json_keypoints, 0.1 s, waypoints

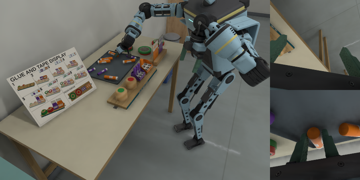R 595 -368 26, 36 -53 -77, 83 56 -1, 29. L 394 341 307, 20 1 -98, 0 100 1, 110. Base. Camera 893 1046 833, -23 -74 -64, -95 32 -3
{"right": {"points": [552.2, -303.5, 117.5, 574.8, -381.3, 25.7, 615.1, -353.8, 25.3]}, "left": {"points": [370.5, 339.7, 424.1, 394.4, 405.7, 307.1, 394.2, 275.7, 305.9]}, "base": [0.0, 0.0, 0.000]}

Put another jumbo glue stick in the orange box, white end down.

{"right": {"points": [552.0, -303.6, 122.5, 578.2, -379.1, 30.7, 611.8, -356.1, 30.4]}, "left": {"points": [369.0, 340.0, 424.1, 394.2, 405.7, 307.2, 394.0, 275.7, 306.4]}, "base": [0.3, 0.6, -0.001]}
